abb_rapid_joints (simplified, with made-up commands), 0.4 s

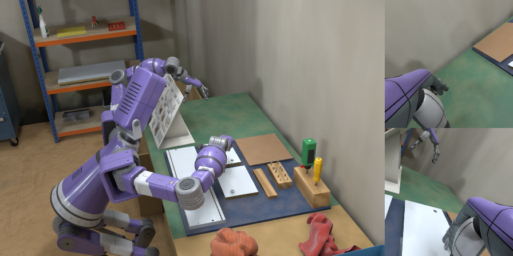R joints 137 51 -88 111 102 -40 2, 544 -29 915, 10 33 -94, 50 80 33, 0, tips 21 44 80, 17 48 125, 6 43 75, -10 40 66. L joints 35 114 26 105 105 -70 25, 504 364 1013, 0 0 -100, -100 1 0, 96, tips 15 12 123, 21 -106 124, 4 -106 125, -13 -107 122. Torso joints 224. Base. Camera 136 -1660 1999, 14 86 -49, 98 -20 -6
T_ROB_R: MoveAbsJ [137.3,51.3,-88.0,111.1,101.7,-39.6,1.8], v10, fine, tool0;
T_ROB_R: g_MoveTo 0.0;
T_ROB_R: Set_thumb [21.4,43.6,80.4];
T_ROB_R: Set_index [17.1,48.1,124.6];
T_ROB_R: Set_middle [6.1,43.3,74.5];
T_ROB_R: Set_ring [-9.9,40.4,65.9];
T_ROB_L: MoveAbsJ [35.1,113.9,25.9,104.9,104.6,-69.7,25.0], v10, fine, tool0;
T_ROB_L: g_MoveTo 96.0;
T_ROB_L: Set_thumb [15.0,12.0,123.1];
T_ROB_L: Set_index [21.1,-105.7,124.2];
T_ROB_L: Set_middle [4.0,-106.2,125.3];
T_ROB_L: Set_ring [-12.6,-106.9,121.5];
Set_torso [223.9];
Set_base [0.0,0.0,0.0];

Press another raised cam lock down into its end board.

T_ROB_R: MoveAbsJ [140.6,66.7,-92.2,122.8,91.5,-38.9,15.3], v300, fine, tool0;
T_ROB_R: Set_thumb [21.4,43.7,80.2];
T_ROB_R: Set_index [17.0,47.8,124.8];
T_ROB_R: Set_middle [6.1,43.3,74.4];
T_ROB_R: Set_ring [-9.9,40.6,65.9];
T_ROB_L: MoveAbsJ [35.1,114.0,26.0,104.7,104.7,-69.7,24.9], v10, fine, tool0;
Set_torso [222.9];
Set_base [0.0,-0.1,0.0];
